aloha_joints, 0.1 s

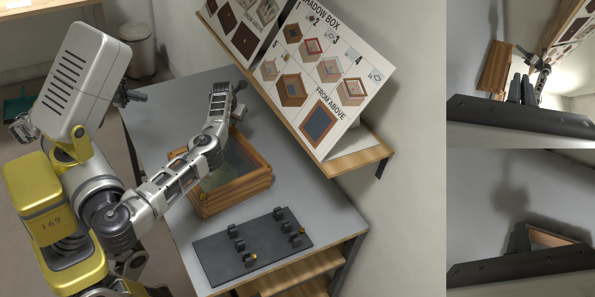R joints 92 -12 -100 40 -91 62 -154, 606 112 936, 37 20 -91, 47 -88 0, 0. L joints -27 46 34 101 -43 65 7, 380 371 965, 64 -77 -3, 2 -3 100, 4. Torso joints 388. Base. Camera -44 -795 1945, 39 58 -72, 83 -55 0
[-0.479, 0.799, 0.597, 1.764, -0.746, 1.129, 0.124, 0.03, 1.609, -0.209, -1.753, 0.703, -1.590, 1.088, -2.681, 0.00, 0.388, 0.000, 0.000, 0.000]

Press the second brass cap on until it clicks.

[-0.474, 0.803, 0.591, 1.758, -0.745, 1.128, 0.125, 0.06, 1.585, -0.228, -1.758, 0.663, -1.588, 1.082, -2.703, 0.00, 0.387, 0.000, 0.000, 0.000]
